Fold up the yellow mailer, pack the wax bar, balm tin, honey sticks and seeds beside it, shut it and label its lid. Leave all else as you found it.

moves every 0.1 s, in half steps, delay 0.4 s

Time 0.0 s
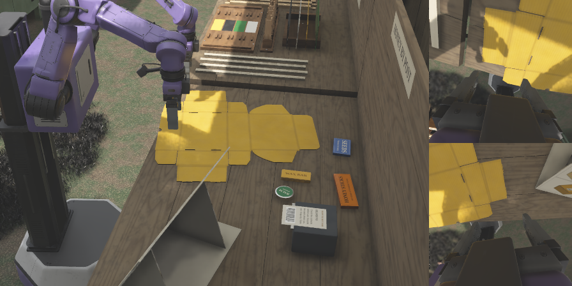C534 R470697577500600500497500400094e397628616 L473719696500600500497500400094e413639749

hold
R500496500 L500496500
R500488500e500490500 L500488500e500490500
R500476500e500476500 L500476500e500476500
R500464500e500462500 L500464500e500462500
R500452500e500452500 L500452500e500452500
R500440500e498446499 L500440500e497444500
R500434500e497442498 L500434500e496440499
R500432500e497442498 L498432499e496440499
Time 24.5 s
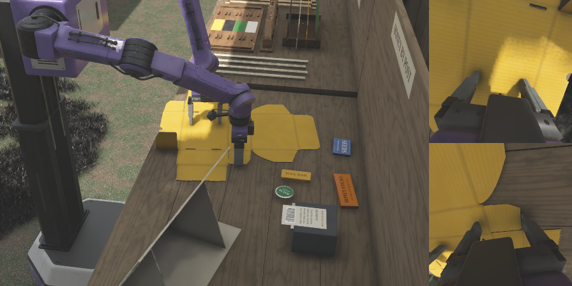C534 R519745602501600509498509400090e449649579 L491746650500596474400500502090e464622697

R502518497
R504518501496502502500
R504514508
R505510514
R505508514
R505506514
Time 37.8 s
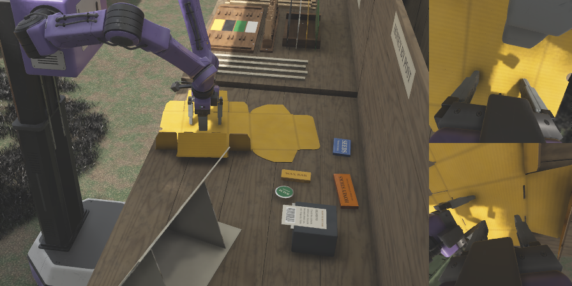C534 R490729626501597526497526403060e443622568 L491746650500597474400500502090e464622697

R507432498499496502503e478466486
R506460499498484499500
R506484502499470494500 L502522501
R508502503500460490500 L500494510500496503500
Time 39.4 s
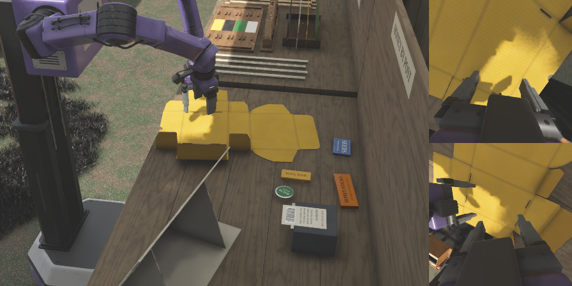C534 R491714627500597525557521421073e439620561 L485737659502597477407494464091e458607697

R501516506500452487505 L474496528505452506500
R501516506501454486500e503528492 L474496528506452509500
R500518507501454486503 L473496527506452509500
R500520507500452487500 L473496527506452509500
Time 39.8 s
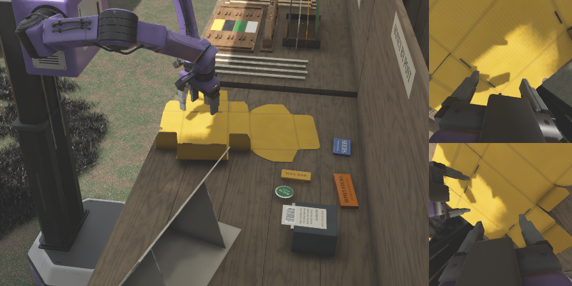C534 R491716628500597525577516439078e440623561 L481736664504598481420491440091e455604695

R500526507500452487500 L473498527504452508500
R501532508500452487500 L474498528504454508500
R500544510500454487504 L473498530504454508500
R500566510501460488500e511550508 L470500530506454509500
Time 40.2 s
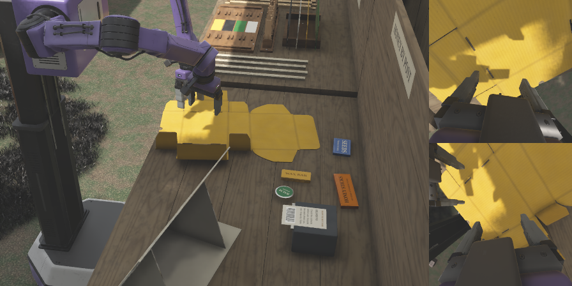C534 R491718629501597526591510461086e441627560 L477736668504599485439490421091e453602692

R499590512500468490500e515566516 L470502530506452509500
R499600512499480494500 L469508532506452509500
R499598512 L471516533504454508500
R500582510 L469532535504462505500
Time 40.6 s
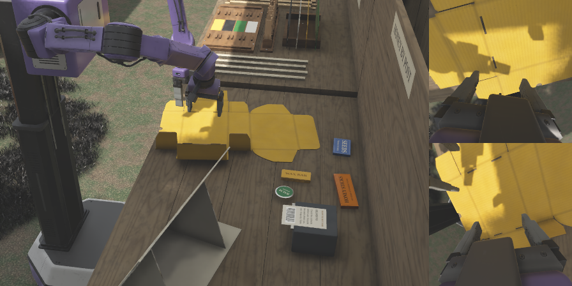C534 R491724630501597525599503486090e442632561 L472735672503599488462490408091e451600692

R500564507501498498500 L469546535504470505500
R499546504 L471550529
R500534500 L479546522
R500526500 L486530512
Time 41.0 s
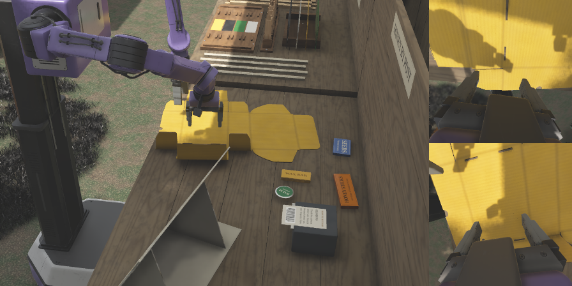C534 R491739632501597525600500497090e444642565 L468737677501600491487491401091e452600692

R500522500
R500522500 L498506503
R500528500
L504502501500500500500
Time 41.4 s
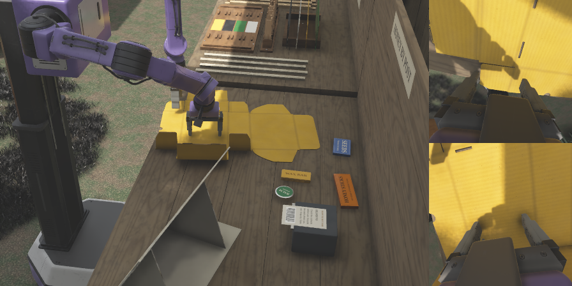C534 R491746633501597526600500498090e445646566 L464744682500600493497493400091e457606695

hold
hold
R500528500 L504502498
hold
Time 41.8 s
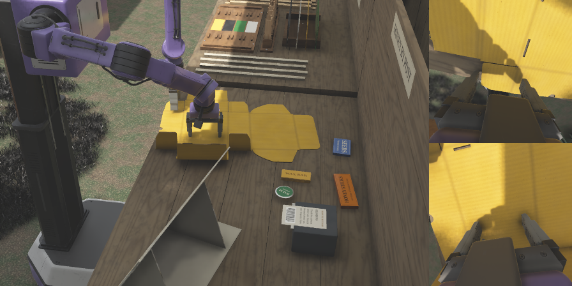C534 R491746633501597526600500498090e445646567 L462745682500600493497493400091e457607695

hold
hold
hold
L508502499
L510504500
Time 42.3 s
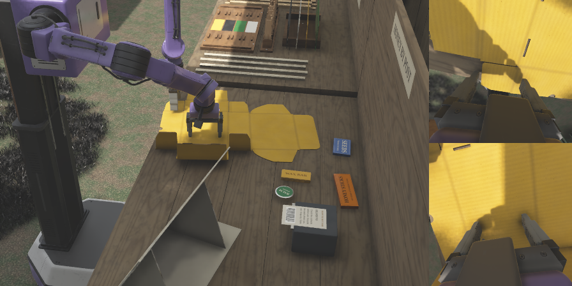C534 R491746633501597525600500498090e445646567 L462745682500600493497493400091e457607695

hold
hold
L506502499
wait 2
R500528503 L502504501
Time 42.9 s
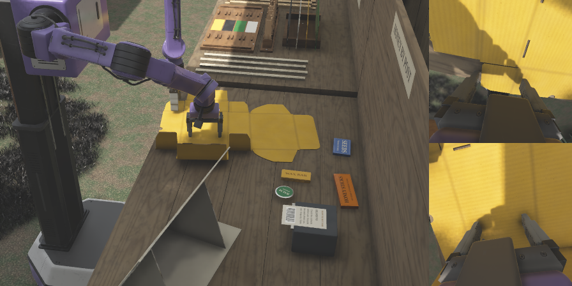C534 R491746633501597525600500498090e445646567 L463745682500600493497493400091e457608695

R500528507 L499508504500500503500
L499512504
L502514501
L503512492
L504508488
L504504485
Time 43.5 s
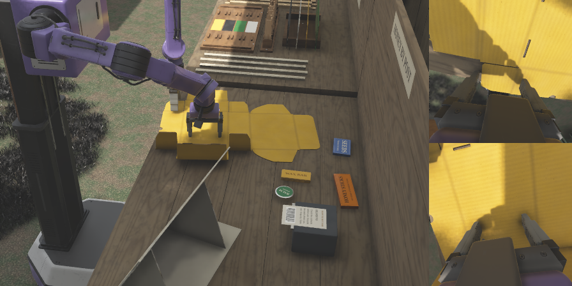C534 R491746633501597525600500498090e445646567 L462746682500600493497493400091e458608695

L504502488
hold
L504498491
R500528507503500500500 L504488491494500501500
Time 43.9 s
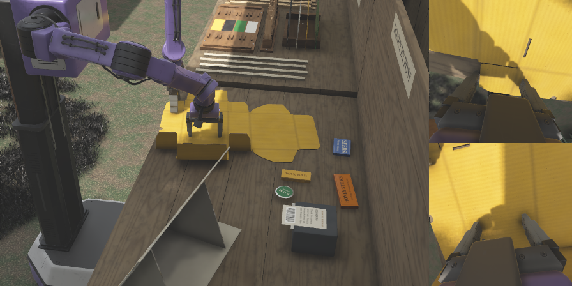C534 R491746633501597525600500498090e445646567 L462747681500600493498493400091e458609694

L504472491490500500500
L504452485482500501500
L504434478474500501500
L503424462474500501500
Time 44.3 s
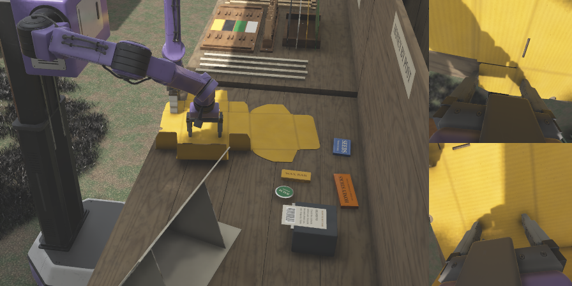C534 R491746633501597524600500498090e446646567 L462747681500600493498493400093e457609693

L503426455479500502500
L504446478483500503500
L506476509486500502500
L505518536489500502500
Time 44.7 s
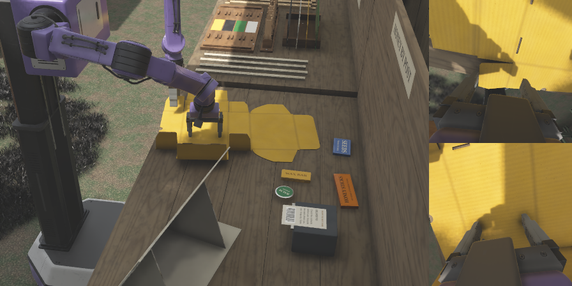C534 R491746633501597524600500498090e446646568 L462737679500599484498484401093e456601703

L507554548490500500500
L505572536492500501500
L505568514
L503544490494500501500
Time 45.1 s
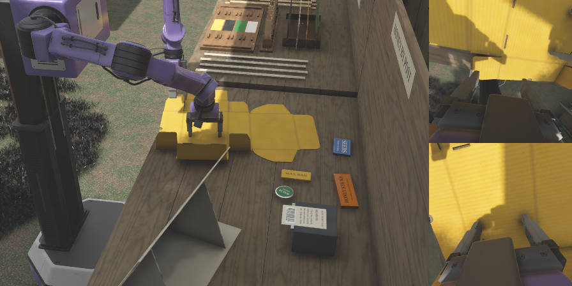C534 R491746633501597525600500498090e446646568 L462731678499597477498477403091e454597712

L503512470494500501500
L504476458493500500500
L504448451493500500500
L503436432
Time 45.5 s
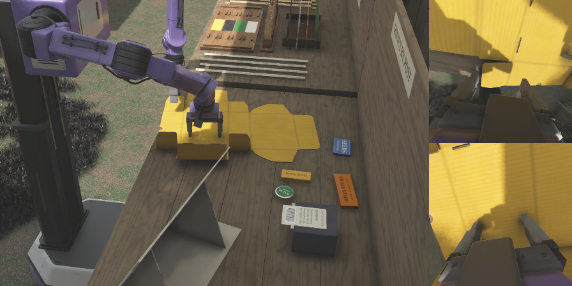C534 R491746633501597524600500498090e446646568 L462741681499596473498473404091e461608721

L504440424
L503456418
L503474415
L501500414
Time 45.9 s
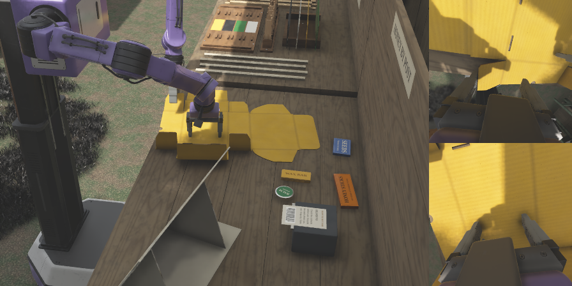C534 R491746633501597524600500498090e446646568 L462735675499596470498470405091e458603718

L503520415
L503540422499500502500
L503552435
L503560452
